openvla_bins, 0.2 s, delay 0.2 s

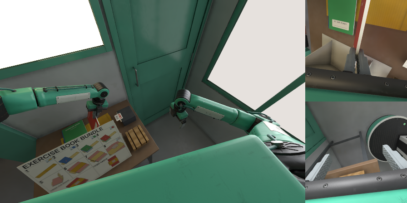R 152 116 692, 0 64 77, 41 70 -58, 110. L -377 99 695, -41 78 48, 70 -7 71, 5. Base. Head -15 50. Camera 787, 0 -63 -77

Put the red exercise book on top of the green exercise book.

128 128 128 128 128 128 255 99 144 136 110 108 140 0 128 128 128 128 128
